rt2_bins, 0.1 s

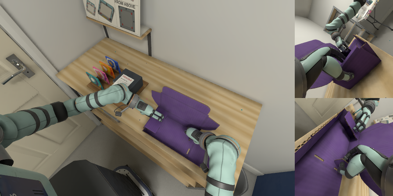R 526 -125 25, 25 -2 -97, 9 100 0, 0, tips 16 32 90, 16 43 91, 6 37 53. L 478 48 54, 29 -38 -88, -18 88 -44, 48, tips 13 -10 104, 18 -71 105, 3 -69 105. Base. Camera 281 -133 646, 36 40 -84, 68 -73 -6

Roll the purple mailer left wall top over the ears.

0 128 128 128 128 128 128 255 128 128 128 128 128 128 128 128 128 128 128 126 141 131 123 165 128 128 128 128 128 128 128 128 128 128 128 128
